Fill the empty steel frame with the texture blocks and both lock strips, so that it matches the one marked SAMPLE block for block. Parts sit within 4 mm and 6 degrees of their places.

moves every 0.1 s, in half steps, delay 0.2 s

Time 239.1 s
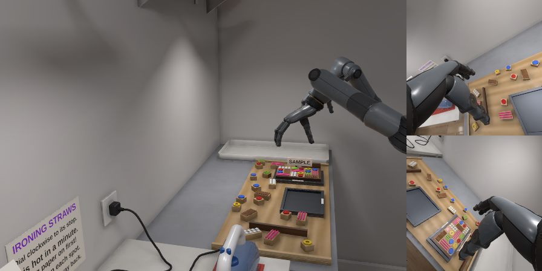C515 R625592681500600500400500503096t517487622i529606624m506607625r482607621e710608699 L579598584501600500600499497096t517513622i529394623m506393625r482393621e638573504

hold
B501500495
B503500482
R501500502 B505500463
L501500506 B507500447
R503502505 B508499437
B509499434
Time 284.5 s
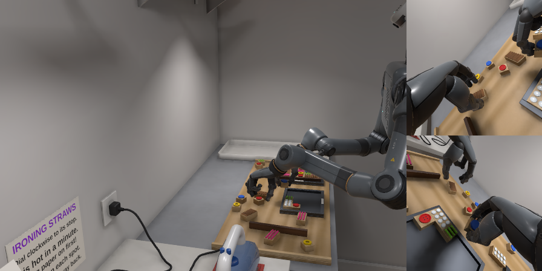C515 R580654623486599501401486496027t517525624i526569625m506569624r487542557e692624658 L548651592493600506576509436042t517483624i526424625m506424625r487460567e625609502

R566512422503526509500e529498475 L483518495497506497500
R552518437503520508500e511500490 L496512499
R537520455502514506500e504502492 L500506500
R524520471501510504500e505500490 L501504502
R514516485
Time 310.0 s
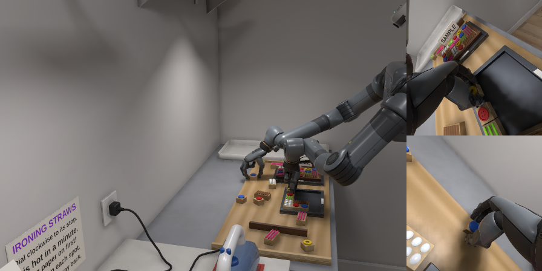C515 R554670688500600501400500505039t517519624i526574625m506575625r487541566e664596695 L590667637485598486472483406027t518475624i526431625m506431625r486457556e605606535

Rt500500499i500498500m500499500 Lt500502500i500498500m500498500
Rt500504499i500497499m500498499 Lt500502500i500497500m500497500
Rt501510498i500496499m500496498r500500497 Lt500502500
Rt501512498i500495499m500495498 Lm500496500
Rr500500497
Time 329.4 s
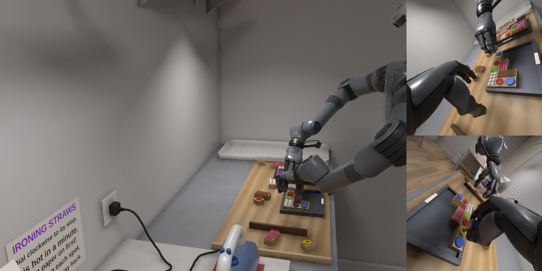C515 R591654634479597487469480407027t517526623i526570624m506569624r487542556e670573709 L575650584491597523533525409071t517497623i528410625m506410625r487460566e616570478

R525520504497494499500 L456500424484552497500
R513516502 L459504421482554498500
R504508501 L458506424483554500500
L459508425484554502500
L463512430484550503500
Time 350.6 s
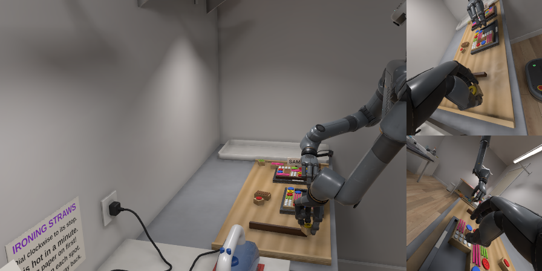C515 R603653613486588455476453415035t517521624i526573625m506573625r487541567e690601695 L581654533500600501527501404027t517475623i526431625m506431625r487458557e625538472

hold
Le509510495
hold
Le511512494
hold
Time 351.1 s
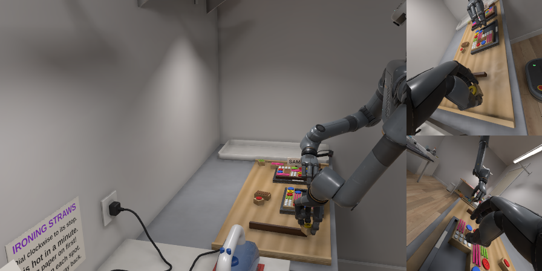C515 R603653613486588455476453415035t517521624i526573625m506573625r487541567e690601695 L581654533500600501527501404027t517475623i526431625m506431624r487458557e627540470

Le511512494
Le513516493
Le514518493
L497498499e514516493
L495486493496498501500
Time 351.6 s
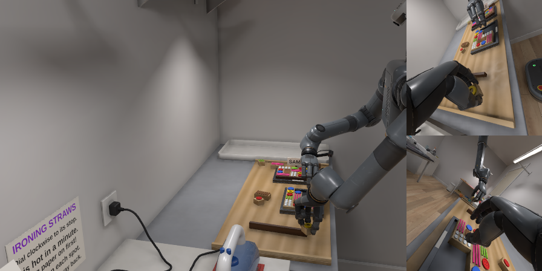C515 R603653613486588455476453415035t517521624i526573625m506573625r487541567e690601695 L581654533500600501527500404027t517475623i526431625m506431624r487458557e630543469

L488472485491494505500
L478466474484490510500
L470468464477488512500
L465472449471484514500
L460476435465480516500
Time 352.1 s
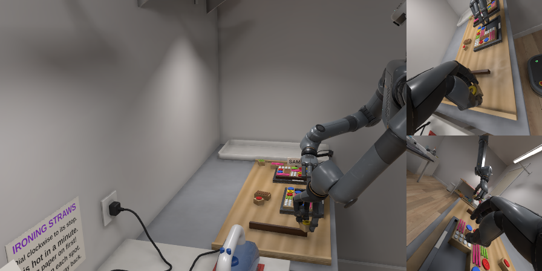C515 R603653613486588455476453415035t517521624i526573625m506573625r487541567e690601695 L578649529496600494531495405027t517475623i526431625m506431624r487458557e631537470

L459482425462478520500
L462492422460478520500e482464527
L463492424460478520500e483476523
L470490426462480520500e482482521
L475484435466482518500
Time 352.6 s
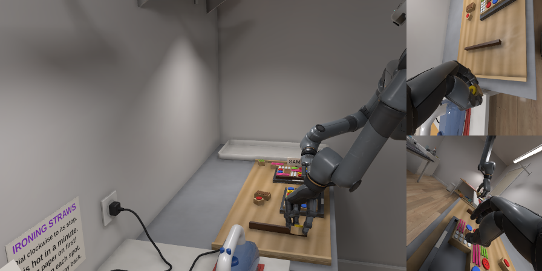C515 R603653613486588455476453415035t517521624i526573625m506573625r487541567e690601695 L567644511485591461550473418027t517475623i526431625m506431624r487458557e626521478

L480482443471484514500
L487486458479488512500
L493488473486492507500
L497494486492496503500
hold
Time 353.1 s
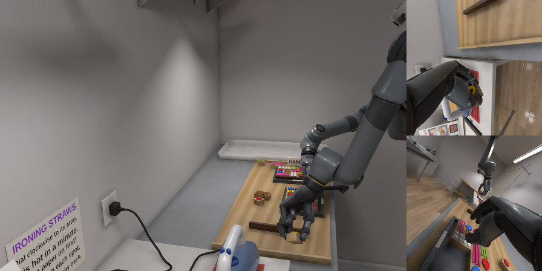C515 R603653613486588455476453415035t517521624i526573625m506573625r487541567e690601695 L561640493482573435567460437027t517475623i526431625m506431624r487458557e622517483

hold
hold
Le506506492
Le517516477
L501498497499500503500e525524470
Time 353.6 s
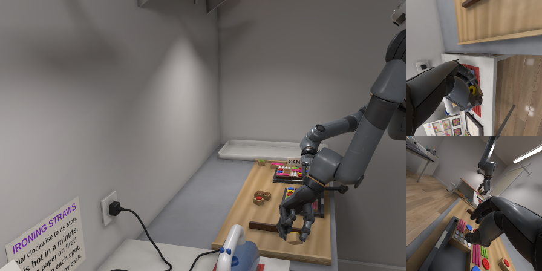C515 R603653613486588455476453415035t517521624i526573625m506573625r487541567e690601695 L560639491482571432568459440027t517475623i526431625m506431624r487458557e621517483

Le527526469
L500500500500500500500e521524476
Le517520481
Le514516485
hold
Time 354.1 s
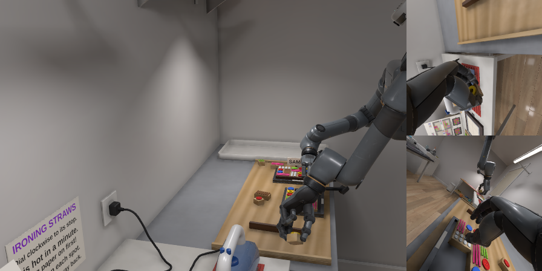C515 R603653613486588455476453415035t517521624i526573625m506573625r487541567e690601695 L560639491482571432569459440027t517475623i526431625m506431624r487458557e627522477

Le509510490
hold
Le508510493
hold
hold
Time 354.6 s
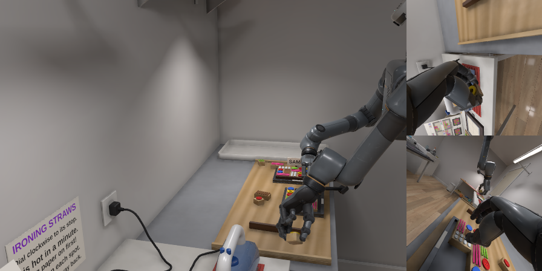C515 R603653613486588455476453415035t517521624i526573625m506573625r487541567e690601694 L560639491482571432568459440027t517475623i526431625m506431624r487458557e630525474

Le506508494
hold
hold
hold
Le507506495
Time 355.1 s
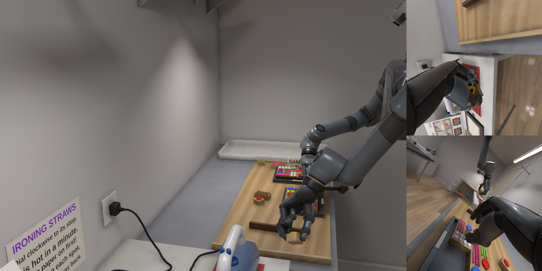C515 R603653613486588455476453415035t517521624i526573625m506573625r487541567e690601695 L560639491482571432568459439027t517475623i526431625m506431624r487458557e631527472

hold
hold
Le505506496
L502500499
hold
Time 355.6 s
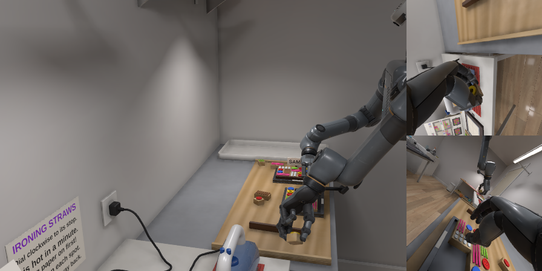C515 R603653613486588455476453415035t517521624i526573625m506573625r487541567e690602695 L560639491482571432568459440027t517475623i526431625m506431624r487458557e632528472

Le505506496
hold
L498498501
Le507508495
hold
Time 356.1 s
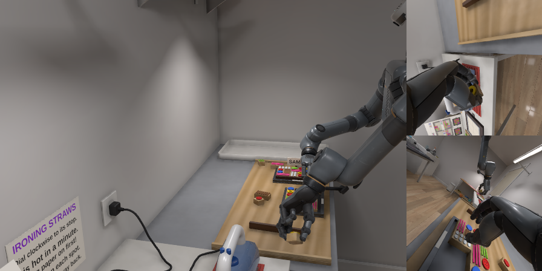C515 R603653613486588455476453415035t517521624i526573625m506573625r487541567e690601695 L560639491482571432569460439027t517475623i526431625m506431624r487458557e633529471

L499498503500500500500
hold
hold
R497496516502504499500t500497500i500503500m500503500 L505502515502504499500
R491492535504508499500t500496500m500504500 L512504534506508498500
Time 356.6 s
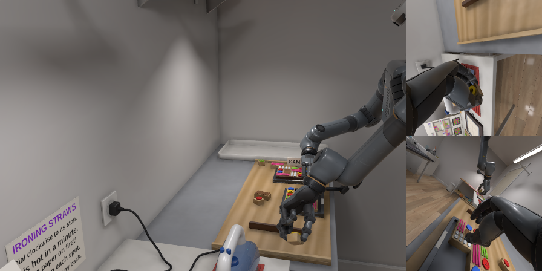C515 R603653613486588455476453415035t517521624i526573625m506573625r487541567e690602695 L560639491482571432568459440027t517475623i526431625m506431624r487458557e634530471

R486492558506516498500i500503500 L519506559508512497500
R480494577508522497500 L525510578511514494500
R474494594509526497500e520464527 L532514592513518493500
R471496605511530494500 L534516603514522491500
R469498611511532494500 L536516608516522490500
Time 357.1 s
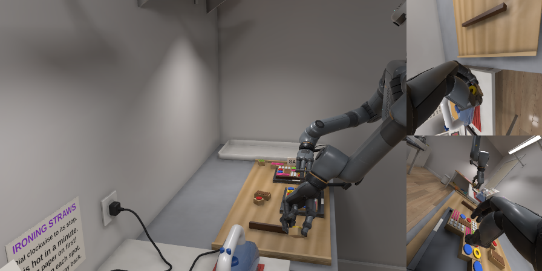C515 R600651627482591462464458417042t517517624i526576625m506576625r487541567e693597698 L565641505478576439561462431027t517475623i526431625m506431624r487458557e632531471

R471500610511532494500 L536516608516522490500
R471498610510532492500 L536514608515522488500
R469498611510532492500 L536514608512522487500
R469498611510532492500 L534516609512522487500
R469500611509532490500 L534516609512522487500e440532529
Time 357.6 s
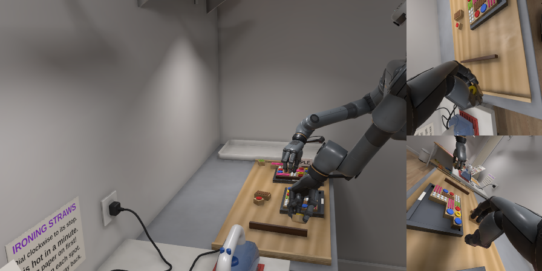C515 R591651658479595476438468428042t517517624i526576625m506576625r487541567e698588704 L575646535475585455541467415027t517475623i526431625m506431624r487458557e621534475

R467498611509532490500 L534514609512522487500e439536538
R469498611509532490500 L534514609512522485500e434530549
R469498611507532491500 L534514609510522486500
R469500611507532489500 L534514609510522486500
R469500611507532489500 L535514611509522484500
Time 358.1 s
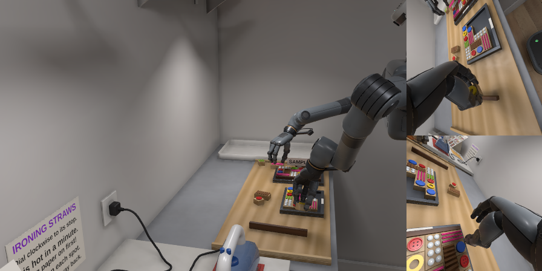C515 R583651689483598490417480448042t517517624i526576625m506576625r487541567e695583707 L584650565478592469518472406027t517475623i526431625m506431624r487458557e603543485

R469500611507532489500 L532514610509522484500
R467504611504532488500 L534508609507522485500e445514596
R468506609504530488500 L535502611507522483500e452506604
R472510595505528490500 L533502611506522481500e460502609
R477514578504524492500 L534506609505522483500e470502608
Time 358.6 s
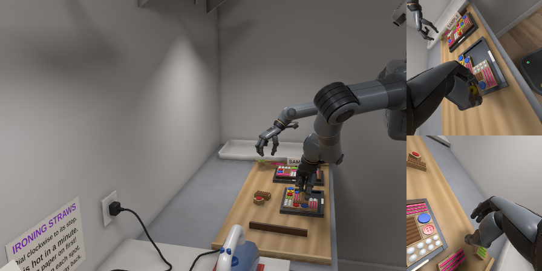C515 R575652720492600498404492475042t517517624i526576625m506576625r487541567e686582707 L594654595486597479494478403027t517475623i526431625m506431624r487458557e586550507

R485518558502516495500 L531510595504518486500e480504607
R489514540502510495500 L526510580504516488500
R494512519501506497500 L518514557503512490500
R498508507 L513514538502508493500
R501504502 L507510521
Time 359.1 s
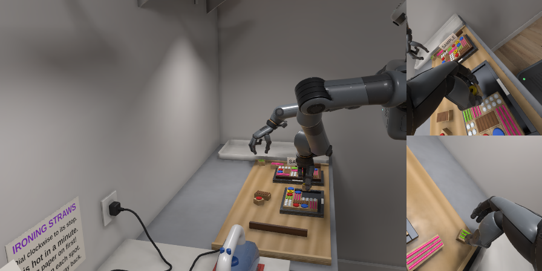C515 R570656737499600500400499491042t517517624i526576625m506576625r487541567e672583705 L603656621497599483474483405027t517475623i526431625m506431624r487458557e579550536

L503508509
hold
hold
hold
hold
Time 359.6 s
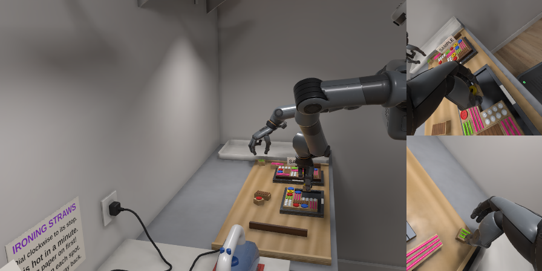C515 R570656738499600501400499491042t517517624i526576625m506576625r487541567e671583704 L604659625499599484472484405027t517475623i526431625m506431624r487458557e579551543

R502512499501500497500 L500508494497500503500
R504526501 L498518488496500506500
R504538501499498498500 L497526491
R504544501 L497530497498500501500
R503542501502498499500 L500528500
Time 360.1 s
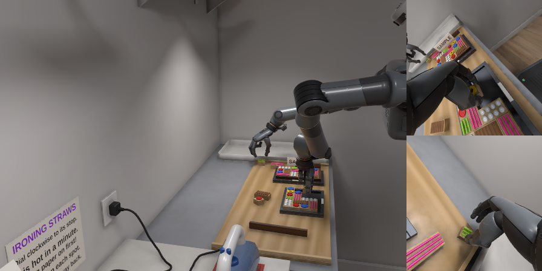C515 R571660738500600501400500491042t517517624i526576625m506576625r487541567e670584703 L604661624496598482472481406027t517475623i526431625m506431624r487458557e579553543

R501534502 L500522500
R500522500 L496514501
R499512498t500504500i500497500m500497500 L491508503t500493499m500504499r500499500
R500506500t500506500i499491500m500491500 Lt500498500i500502500m500501500
Rt500506500i499489500m500489500 Lt500501500i500499500m500499500r500501500
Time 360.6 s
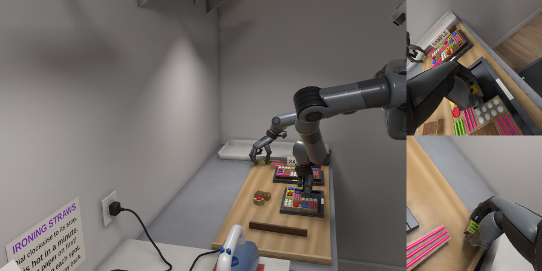C515 R571670738500600501401501490042t517517624i526576625m506576625r487541567e665588699 L603667624496598481472481406027t517475624i526431625m506431624r487458557e580558544

Rt500505500i499495500m500494500 L496500499i500498500m500499500r500501500
Rt500501500i500496500m500496500 Lt500501500i500497500m500498500
Rt500504499i500499499m500499499 Lt500502500i500497500m500497500
Rt501508498i500497499m500497498r500500497
Rt501512498i500496499m500496498 Li500499500m500497500
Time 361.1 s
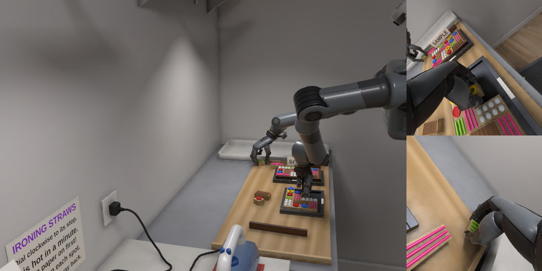C515 R571670738500600502401500490029t517522624i525567625m506568625r487541567e664588699 L602668624496598481472481406031t517477624i526429625m506429625r487459557e580558545

Rr500500497
Ri500494499m500495499r500500497
Rr500500497
Rr500500497
R500498500 L501500502496500501500
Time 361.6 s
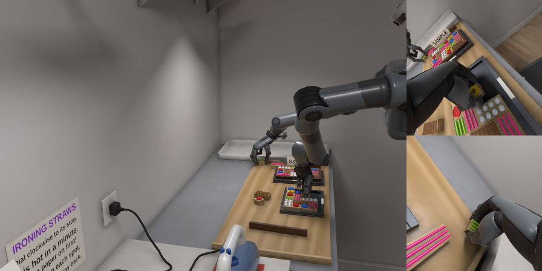C515 R571670738500600502401501490027t517524624i525568625m506568625r487541563e664588699 L602668624496598481472481406035t517478624i526427625m506427625r487459557e580557545

R500492500r500500497 L502496506483500506500
R501486502 L504492511468500511500
R501472502 L507490513462500513500e520448605
R501458502r500501498e522480522 L506490511464500513500e525460591
R502450499 L502492499477500508500e515480548
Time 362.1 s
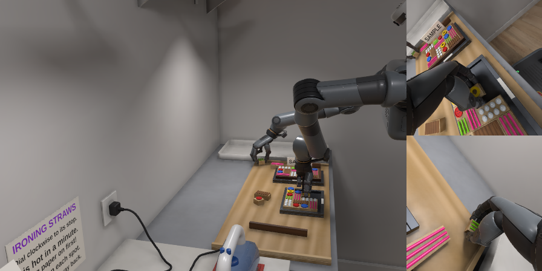C515 R571668738500600502401501490027t517524624i525567625m506568625r487541559e665588700 L602666625491594466473465410035t517478624i526427625m506426625r487459557e581553554

R501450497 L500494487m500501500e503488508
R499462496r500501499 L495498479
R499472496 L493500479t500501500r500501503
R499488498 L493502481r500501504
R501496502 L495500485
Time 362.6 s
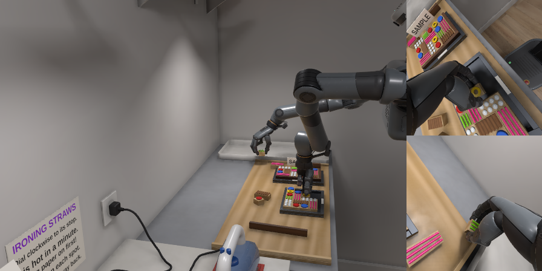C515 R571656738500600502400500490027t517524624i525567625m506568625r487542557e671583705 L602665622486588454475452416035t517478624i526427625m506427625r487459557e584547565

L496500489r500500502
L497500491
hold
Lm500502500
L500500500i500502500
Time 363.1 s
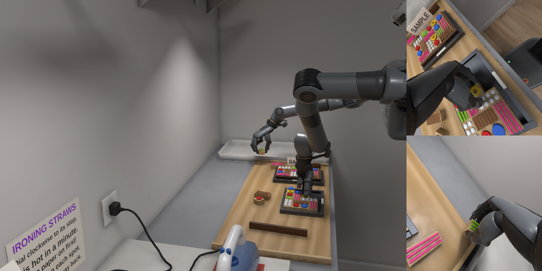C515 R571655738500600502400500490027t517524624i525567625m506568625r486542556e672582705 L601665619487588454475452416037t517479624i526426625m506426625r487459561e583546562

L504498505
L505490507i500503500m500503499
L505478507
L504466505i500500499m500500499
L505458502i500499500m500499500r500500502
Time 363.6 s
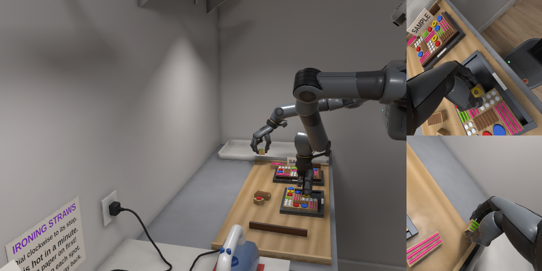C515 R571655738500600502401501490027t517524624i525567625m506568625r486542556e672582705 L601663620486588454475452416035t517479624i526428625m506428624r487459561e583546562

L503460501r500500504
L500468500r500500504
L500480500r500500503
L499490498r500500502
L500496500
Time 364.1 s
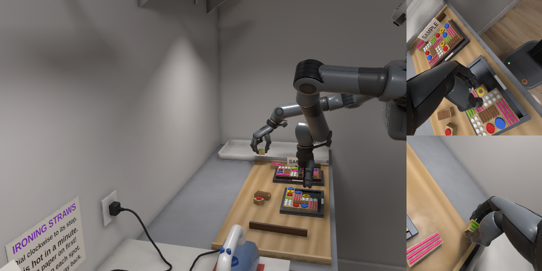C515 R571655738500600502401500490027t517524624i525567625m506568625r486542556e672582705 L602654621486588454475452416035t517479624i526427625m506428624r487459565e583539560

hold
Lr500500501
hold
R501498497500498500500 L497500499500498500500t500502500i500498500m500497501e501496504
R505494485500494500500 L487496498504494499500t500504500i500497500m500496501e500490494
R510492469498490501500 L471490497508488497500i500497500e495496479
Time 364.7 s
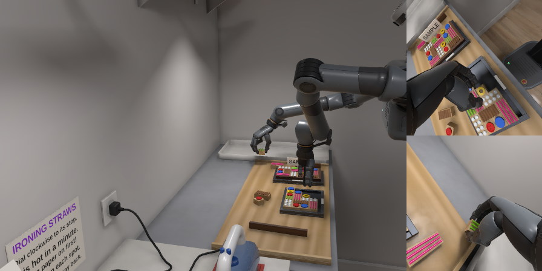C515 R571655738500600502401500490027t517524624i525567625m506568625r486542556e672582705 L602653621487588454475452416035t517479624i526427625m506428624r487460567e583538560

R520492448499484503500 L454490495512478498500m500498500e489500457
R525490427499476504500 L437492495518470498500e488504447
R534494410498470505500 L423496493523464498500
R536496398498466505500 L414498492525458500500
R537500394498466505500 L410498491526456501500
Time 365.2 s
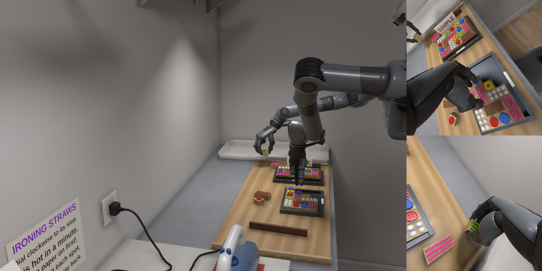C515 R575653727498600501403499477027t517524624i525567625m506567625r486542556e680581707 L593651621495592460489460409042t517483624i526424625m506424625r487460567e581537552

R537500394496466506500 L410498491527458503500
R538500396496464506500 L412500491525458506500
R538500396496464506500 L414502492524458508500
R538500396493464505500 L423508493520462510500
R538502396493464505500e513500500 L437516495518468509500
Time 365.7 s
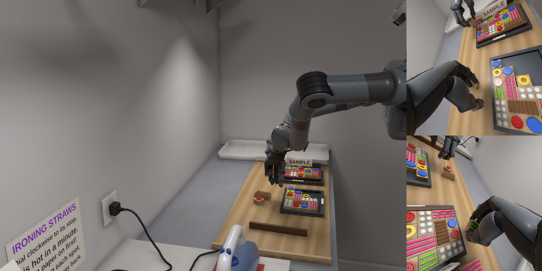C515 R585653699493600498415493448027t517524624i525567625m506567625r486542556e692581708 L569651620505599483527483405043t517483624i526424625m506423625r487460567e579547532

R538502396495464504500t500510497 L454520497513476506500
R538502396494464502500 L470522498508484506500
R535500394492464503500 L485518501
R536500396492466503500 L496512499503498501500
R536504398494466502500
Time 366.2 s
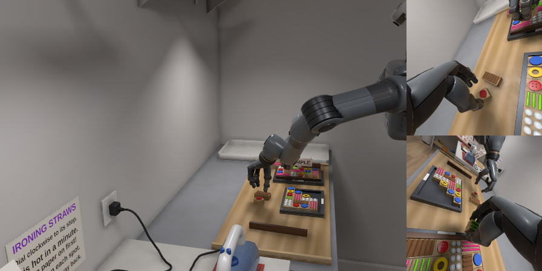C515 R595653670491599491437487423027t516524623i525567625m506568625r486542556e696582708 L554655619501600498552498414043t517483624i526424625m506423625r487460567e582562523

R536508398494466502500
R530510409494470502500
R525514426494474502500
R519518447496482501500
R513516466497488499500
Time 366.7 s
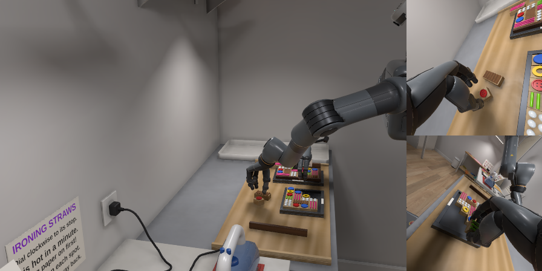C515 R604654643492598483464481409027t516524623i525567625m506568625r486542556e693588705 L553657619500600499553499415043t517483624i526424625m506423625r487460567e583564523

R506512481497494499500
R504510492498498501500
hold
hold
hold
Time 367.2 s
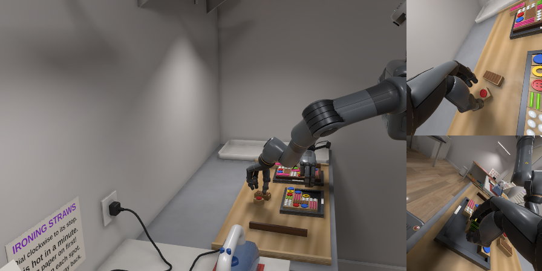C515 R607658634494598480474479406027t516524623i525567625m506568625r486542556e691592702 L553657619500600499553499415043t517483624i526424625m506423625r487460567e583564523

R492510496 L501512502
R487520492 L502526506
R489526493501500502500 L504538505
R495530498 L501542504
R499530503 L501540504
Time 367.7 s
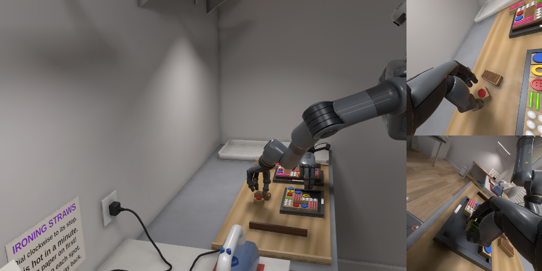C515 R606661633494598479474478406027t516524623i525567625m506568625r486542556e690594701 L553659620501600499552499415043t517483624i526424625m506423625r487460567e583566524

R499522503 L501532502e505522509
R494514502t502510499m500494498 L502522499e504514505
R490508501t501508499i500496499m500496499 L500512500t500496500i500503500m500504500e503510503
Rt500503500i500499500m500499500 L500506500t500490500i499509500m500509500e503506501
Rt499500500i500501500m500501500 Lt500497500i500502500m500502500e501500497
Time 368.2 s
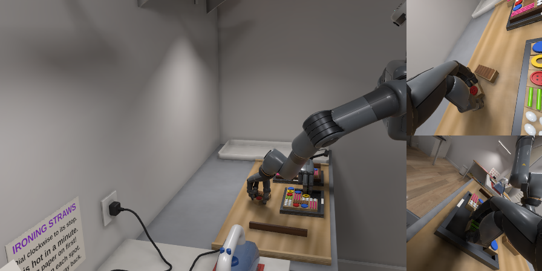C515 R605667633493598479474478406027t516524623i525567625m506568625r486542556e688597699 L554668621501600499553499415043t517483624i526424625m506423625r487460567e584573526

Rt499499500i500501500m500502500 Lt500493499i500503499m500503499r500500499
Rt499498500i500502500m500502500 Lt501490498i500505499m500505498r500500497
Rt500498500i500503500m500503500 Lt501488498i499507499m500507498
Rt500498499 Lr500500497
R500500500 Lr500500497
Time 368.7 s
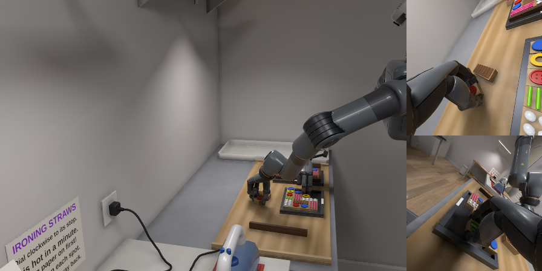C515 R604668633493598480474478406031t516522624i525569625m506569625r486542556e688597698 L554670621500600499552499415029t517475623i526429624m506429624r487459566e585574526

Rt500501500m500502500 Lr500500497
Rt500501500 Lr500500497
Lr500500497
hold
R502498499498500501500 L500498500r500499497
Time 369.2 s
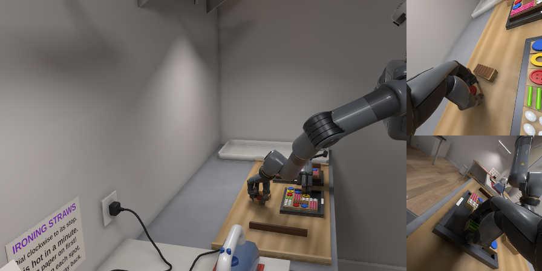C515 R604668633493598480474479406034t516521623i526571625m506572625r486542556e688597698 L554670621500600499552499415027t517474624i526431625m506431624r487459561e585574526

R503496503484500503500 L500494500
R505492507468500507500 L500486500
R505490509465500510500i500502500m500501500r500499503 L500470500r500499499
R505490507469500509500r500499505 L500456500
R501494497480500505500r500499505 L500450500
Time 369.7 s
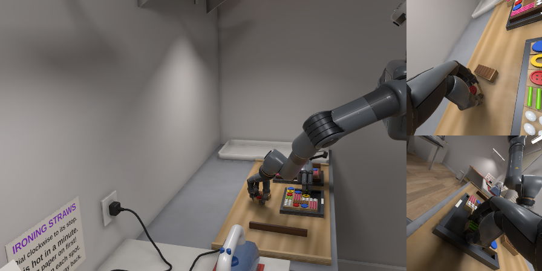C515 R604667633490594468475467409034t516521623i526571625m506573625r486542556e690598698 L554668621500600499553499415027t517475624i526431625m506431624r487458557e584573526

R495498487t501500501r500499506 L500452500502502499500
R491500482m500499500r500499505 L500462500
R493500481r500499504 L500476500500500500500
R494500483 L500486500e496482501
R494500483
